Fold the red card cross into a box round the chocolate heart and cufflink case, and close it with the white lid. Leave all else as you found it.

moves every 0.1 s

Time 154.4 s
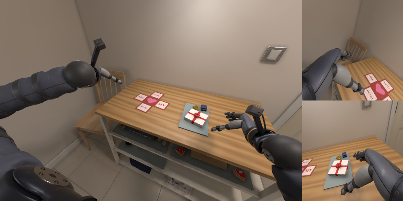C536 R576588333459566563578489562096t515488623i521606624m504606625r487607622l472604602e604616236 L453553371540561568580513441096t515512623i521394624m504394625r487393622l472396602e381551297 E527535

hold
R500498500 L500498500
R500493500e500493500 L500493500e500493500
R500487500e500486499 L500487500e500488501
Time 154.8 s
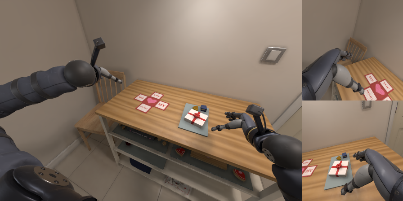C536 R576588333459566563578489562096t515488623i521606624m504606625r487607622l472604602e604617236 L453553371540561568580513441096t515512623i521394624m504394625r487393622l472396602e381551297 E527535

R500481500e500481499 L500481499e500482500
R500477499e500478501 L500477499e500474499
R500472499e501476504 L500472500e500466497
R500475500e501477503 L501475500e500470498
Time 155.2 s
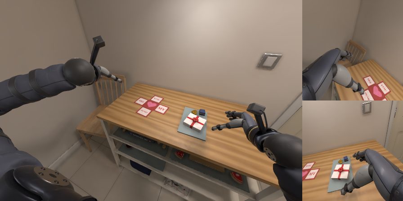C536 R576586333459566563578489562096t515488623i521606624m504606625r487607622l472604602e604616237 L453551371540561568580513441096t515512623i521394624m504394625r487393622l472396602e381549297 E527535

R500479500e500479501 L501479500e500478500
R500481500e500480500 L500480500e500481500
R500481500e499481499 L499481500e500482500
R500479500e499480500 L500480500e500480500
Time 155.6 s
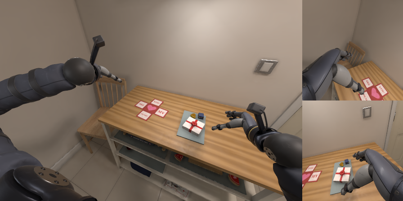C536 R576586333459566563578489562096t515488623i521606624m504606625r487607622l472604602e604615237 L453551371540561568580513441096t515512623i521394624m504394625r487393622l472396602e381547296 E527535

R500479500e500479500 L501479499e500479500
R501481500e500480499 L500480500e500481501
R501481500e500480499 L500480500e500482500
R500480500e500480500 L500480500e500479500
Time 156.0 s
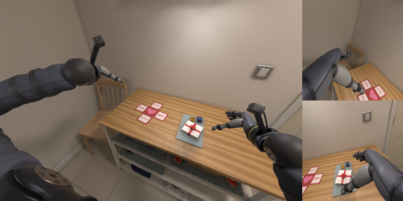C536 R576586334459566563578489562096t515488623i521606624m504606625r487607622l472604602e604616237 L453551371540561568580513441096t515512623i521394624m504394625r487393622l472396602e381549297 E527535

R500480500e500480500 L500480500e500480500
R500481499e500481499 L500481500e500483501
R500485499e499482497 L500485500e500489502
R500490500e499487496 L500491499e500496503
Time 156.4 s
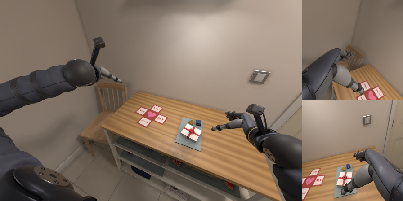C536 R576587333459566563578489562096t515488623i521606624m504606625r487607622l472604602e604615237 L453552371540561568580513441096t515512623i521394624m504394625r487393622l472396602e381549297 E527535

Le501500502
hold
R500500500
hold
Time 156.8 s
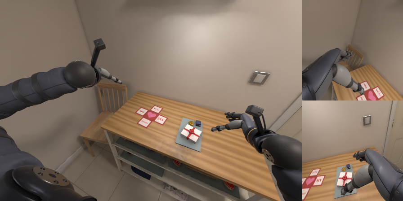C536 R576588333459566563578489562096t515488623i521606624m504606625r487607622l472604602e604616236 L453553371540561568580513441096t515512623i521394624m504394625r487393622l472396602e381551297 E527535

L500499500
B500500501
B500500506
B500500514
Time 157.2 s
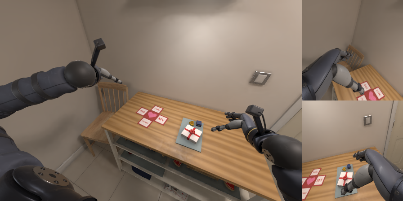C536 R576588333459566563578489562096t515488623i521606624m504606625r487607622l472604602e604616236 L453553371540561568580513441096t515512623i521394624m504394625r487393622l472396602e382550298 E527535

B500500524
B500500533
R498499501 L498499499 B500500541
B500500547
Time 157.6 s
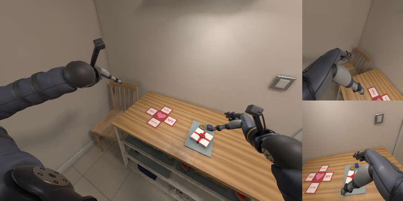C536 R576588334459566563578489562096t515488623i521606624m504606625r487607622l472604602e604616236 L453553371540561568580513441096t515512623i521394624m504394625r487393622l472396602e381551298 E527535

R499500500 L499500500 B500500554
B500500561
B500500567
R499499500 B500500571
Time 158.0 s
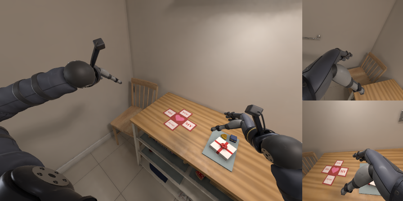C536 R576588334459566563578489562096t515488623i521606624m504606625r487607622l472604602e604616233 L453553371540561568580513441096t515512623i521394624m504394625r487393622l472396602e384553301 E527535

L499500499 B500500575
B500500578
L499499500 B500500579
B500500580
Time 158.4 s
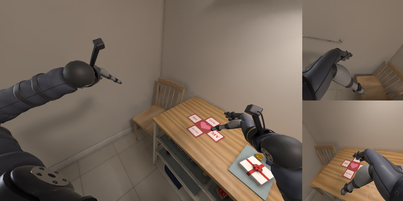C536 R576588334459566563578489562096t515488623i521606624m504606625r487607622l472604602e604616233 L452553371540561568580513441096t515512623i521394624m504394625r487393622l472396602e384555302 E527535

B500500581
L500500499 B500500580
B500500578
R500500500 B500500574
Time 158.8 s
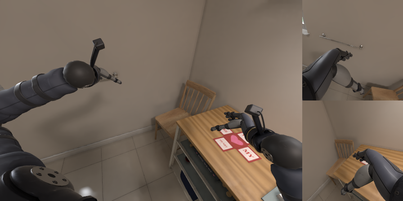C536 R576588334459566563578489562096t515488623i521606624m504606625r487607622l472604602e604616237 L452553371540561568580513441096t515512623i521394624m504394625r487393622l472396602e382555299 E527535

B500500570
B500500566
B500500560
R501500499 B500500553
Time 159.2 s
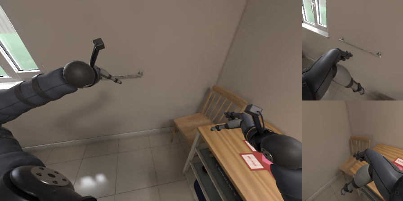C536 R576588334459566563578489562096t515488623i521606624m504606625r487607622l472604602e604616234 L452553370540561568580513441096t515512623i521394624m504394625r487393622l472396602e384555301 E527535

L501499500 B500500546
B500500539
B500500531
R501500499 L501500500 B500500522
